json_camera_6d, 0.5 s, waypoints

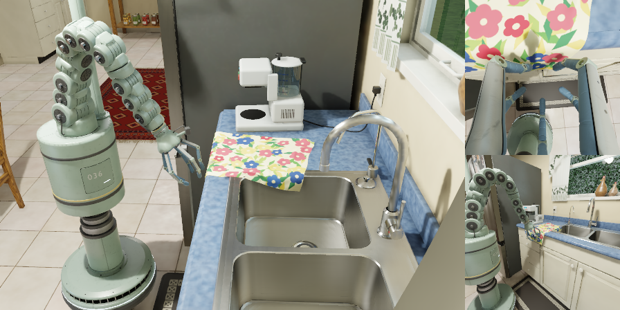R -149 75 1548, 52 78 36, -77 61 -21, 77, tips 0 -45 192, 43 -14 191, 26 36 191, -26 36 192, -43 -14 191. Camera 1707, -2 -87 -49
{"arm": {"position": [-0.149, 0.075, 1.548], "rotation": [0.382, 0.170, -0.909, -0.767, 0.606, -0.209], "gripper": 0.077, "thumb": [0.000, -0.045, 0.192], "index": [0.043, -0.014, 0.191], "middle": [0.026, 0.036, 0.191], "ring": [-0.026, 0.036, 0.192], "little": [-0.043, -0.014, 0.191]}}

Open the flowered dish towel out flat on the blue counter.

{"arm": {"position": [-0.139, 0.146, 1.583], "rotation": [0.395, 0.092, -0.914, -0.663, 0.717, -0.214], "gripper": 0.077, "thumb": [0.000, -0.045, 0.192], "index": [0.042, -0.013, 0.192], "middle": [0.026, 0.036, 0.191], "ring": [-0.026, 0.036, 0.192], "little": [-0.043, -0.013, 0.191]}}
